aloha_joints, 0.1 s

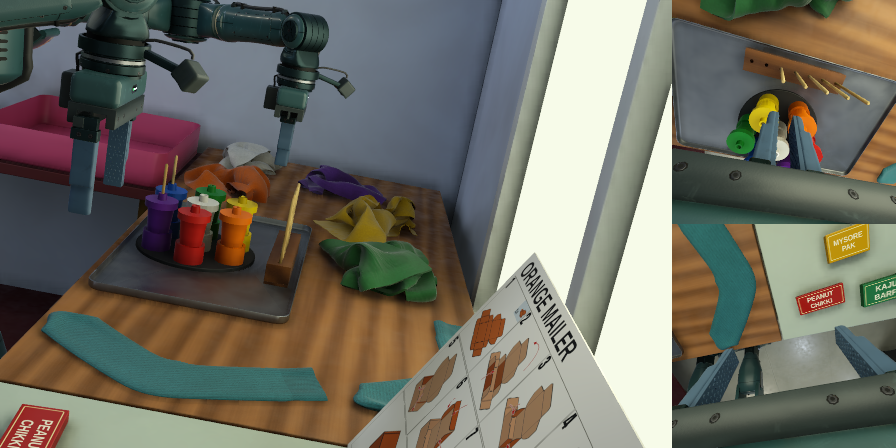R joints 94 79 -77 113 -83 105 -145, 378 -381 1033, 0 0 -100, 0 -100 0, 110. L joints 89 40 -84 85 90 -96 46, 524 218 970, -1 -1 -100, 2 -100 1, 14. Torso joints 376. Base. Camera 610 -1281 1292, 2 96 -27, 98 3 18
[1.562, 0.703, -1.471, 1.482, 1.568, -1.669, 0.796, 0.13, 1.633, 1.375, -1.343, 1.964, -1.446, 1.832, -2.534, 1.00, 0.376, 0.000, 0.000, 0.000]

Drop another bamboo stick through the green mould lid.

[1.553, 0.650, -1.488, 1.343, 1.546, -1.640, 0.708, 0.13, 1.633, 1.375, -1.343, 1.964, -1.446, 1.832, -2.534, 1.00, 0.377, 0.000, 0.000, 0.000]
